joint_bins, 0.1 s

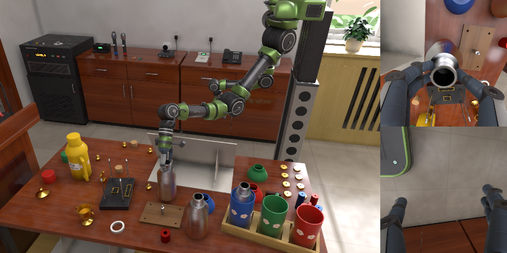R joints -8 -7 94 0 -115 0, 393 -174 749, 21 3 -98, 97 14 21, 126, tips 0 -75 146, 12 74 147, -12 74 147. L joints 42 36 68 -29 -77 -131, 523 690 954, 0 0 -100, -2 100 0, 33, tips 0 27 145, 12 -24 146, -12 -23 147. Torso joints 668. Base. Camera 249 1633 1746, 15 -84 -52, -98 -18 1

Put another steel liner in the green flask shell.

128 128 128 128 128 128 255 128 128 128 128 128 128 128 128 128 129 128 134 128 122 126 35 128 128 128 128 128 128 128 128 128 128 128 128 128
